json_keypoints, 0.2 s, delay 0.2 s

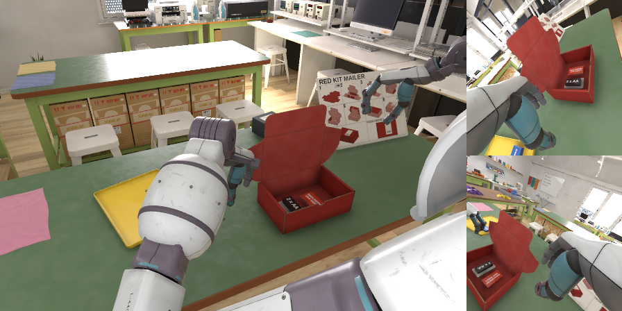R 613 -313 288, 13 22 -97, 95 25 18, 45, tips 21 25 153, 30 91 155, 5 91 155. L 660 140 142, 6 3 -100, -61 79 -1, 71, tips 21 -12 153, 30 -104 155, 6 -104 154. Base. Camera 54 486 685, 75 -41 -53, -48 -88 -1
{"right": {"points": [597.8, -339.5, 404.3, 582.0, -321.2, 282.4, 643.9, -304.7, 294.2], "thumb": [21.0, 25.2, 153.3], "index": [30.1, 90.5, 154.6], "middle": [5.4, 90.8, 154.8]}, "left": {"points": [653.5, 136.0, 261.8, 632.3, 176.5, 141.8, 687.9, 103.9, 142.3], "thumb": [21.1, -12.3, 153.4], "index": [30.0, -104.1, 154.7], "middle": [5.6, -104.1, 154.4]}, "base": [0.0, 0.0, 0.000]}

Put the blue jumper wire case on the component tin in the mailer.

{"right": {"points": [598.5, -339.8, 404.0, 582.4, -321.7, 282.0, 644.4, -305.2, 293.8], "thumb": [21.2, 24.9, 153.3], "index": [30.1, 90.6, 154.6], "middle": [5.4, 90.9, 154.7]}, "left": {"points": [731.5, 205.1, 258.0, 693.1, 232.3, 138.5, 775.4, 191.9, 138.0], "thumb": [21.2, -12.0, 153.3], "index": [30.0, -104.3, 154.8], "middle": [5.6, -104.3, 154.4]}}
